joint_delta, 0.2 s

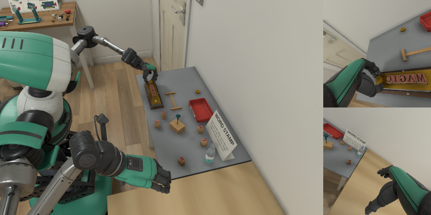R joints 110 84 -49 115 -92 94 -150, 491 -359 226, 0 0 -100, 100 0 0, 96, tips 15 -12 123, 21 106 124, 4 106 125, -13 107 122, -28 104 102. L joints 130 74 -104 126 60 -87 86, 538 302 44, 0 -1 -100, -83 -56 1, 24, tips 16 -27 124, 24 -65 125, 5 -66 125, -9 -40 62, -21 -40 56. Torso joints 91. Camera 521 -605 765, 6 69 -72, 99 -10 -1

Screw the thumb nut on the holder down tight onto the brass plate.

R502498505499501505500500 L521418475459530379703498t499498500i499500500m501500500r499500504l500501504 T498
